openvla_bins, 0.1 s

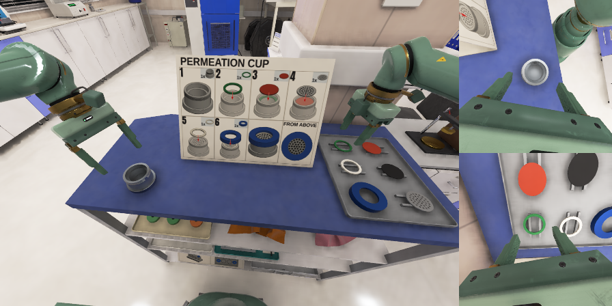R 388 -62 513, -1 68 73, 10 73 -68, 67. L -279 8 412, 37 76 53, -49 64 -59, 90. Base. Camera 1308, 0 -67 -74

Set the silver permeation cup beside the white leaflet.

129 129 130 129 128 129 155 128 128 128 128 128 128 209 128 128 128
